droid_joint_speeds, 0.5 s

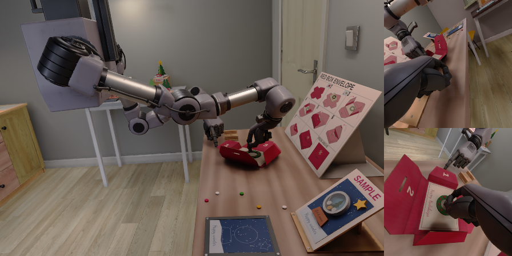R joints 53 -16 43 21 -102 -93, 589 -41 30, 0 -12 -99, -35 93 -11, 0, tips 33 78 95, 25 93 126, 5 40 64, -11 38 59, -27 36 55. L joints 7 10 110 58 -95 -54, 438 168 0, 0 -22 -98, -30 93 -21, 0, tips 32 -78 94, 26 -110 121, 5 -40 64, -11 -37 59, -27 -36 55. Torso joints 490. Base. Camera 315 -911 456, 3 94 -33, 99 -7 -10

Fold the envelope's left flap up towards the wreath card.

[-0.09, 0.08, 0.07, 0.47, -0.14, 0.04, 1.00, 0.000, 0.000, 0.000, 0.002, 0.027, -0.007, 0.000, 0.000, 0.000, 0.000, 0.000, 0.000, 0.000, 0.000, 0.000, 0.01, -0.03, -0.02, -0.02, 0.00, -0.01, 1.00, 0.000, 0.000, 0.000, 0.000, 0.000, 0.000, 0.000, 0.000, 0.000, 0.000, 0.000, 0.000, 0.000, 0.000, 0.000, 0.000, 0.000, 0.000, 0.000]
